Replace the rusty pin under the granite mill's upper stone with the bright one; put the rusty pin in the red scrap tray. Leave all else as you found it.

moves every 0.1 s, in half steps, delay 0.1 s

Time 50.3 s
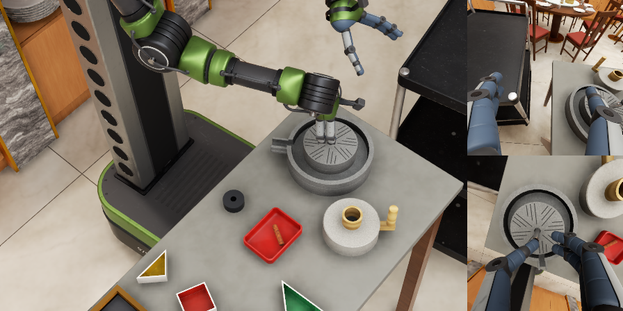C556 R526868514509600499481500402019t500481646i512518647m488518646e438801528 L558853561563552443435497424126t500575645i512426647m488426647e454809636

R499512502
R500512503
R500514503
R500518503
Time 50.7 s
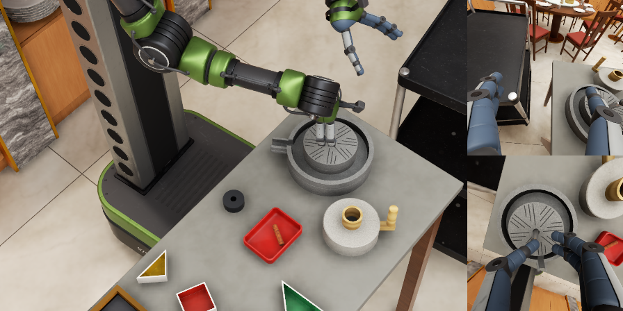C556 R527869514509600499481500402018t500483645i512518647m488518646e439801528 L558853561563552443435497424126t500575645i512426647m488426647e454809636

R499520502t500498501
R499520502t500497501
R497522500t500496501
R497522500t500496502
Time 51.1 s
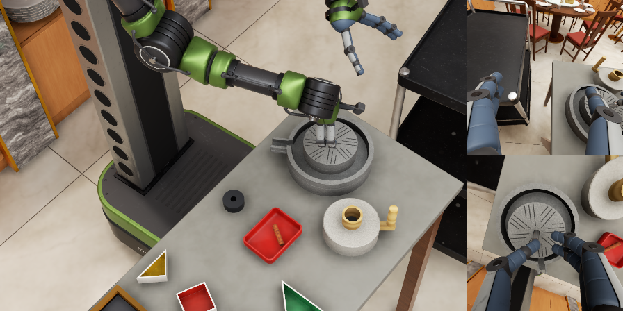C556 R527871514509600499481501402017t500484645i512518647m488518646e439801528 L558853561563552443435497424126t500575645i512426647m488426647e454809636

R497522500t500495502
R497520500
R497520500
R497520500t500496502
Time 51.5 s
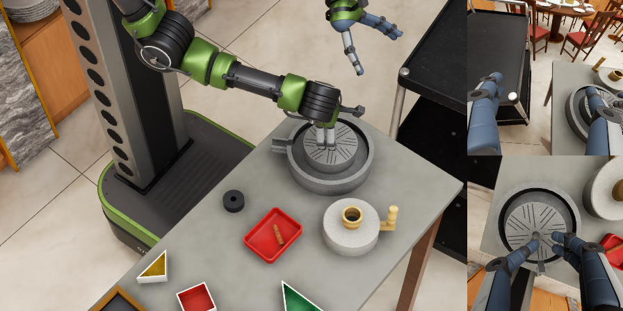C556 R527874514509600499481501402019t500482645i512518647m488518646e440800527 L558853561563552443435497424126t500575645i512426647m488426647e454809635

R497522500
R496526502
R494530501
R498500499499500502500
